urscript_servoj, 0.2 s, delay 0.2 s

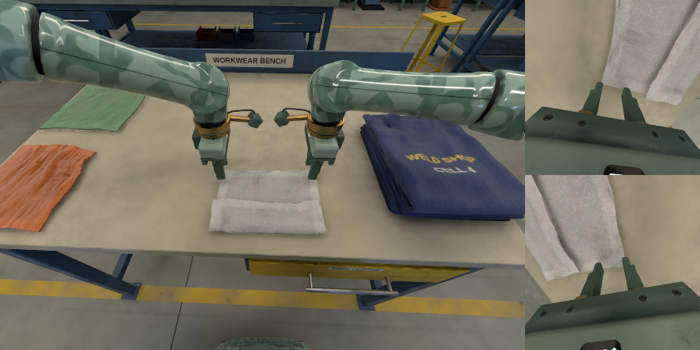R joints 103 30 -98 96 120 -99 8, 523 -122 867, 0 0 -100, 100 -1 0, 35. L joints 123 18 -125 94 129 -74 -5, 526 100 866, 1 2 -100, -100 1 -1, 35. Torso joints 236. Base. Head 0 52. Camera 186 0 1263, 62 0 -78, 0 -100 0
servoj([1.7993, 0.5212, -1.7050, 1.6838, 2.0982, -1.7337, 0.1330]) # right
rq_move(174) # right
servoj([2.1388, 0.3198, -2.1856, 1.6416, 2.2479, -1.2855, -0.0803]) # left
rq_move(174) # left
set_torso([0.236])
set_base([0.000, 0.000, 0.0000])
set_head([-0.0011, 0.8993])

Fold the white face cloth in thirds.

servoj([1.7367, 0.5089, -1.7108, 1.6547, 2.0247, -1.6916, 0.1061]) # right
rq_move(192) # right
servoj([2.0674, 0.2761, -2.1886, 1.5837, 2.1993, -1.2519, -0.0798]) # left
rq_move(185) # left
set_base([0.000, 0.000, 0.0002])
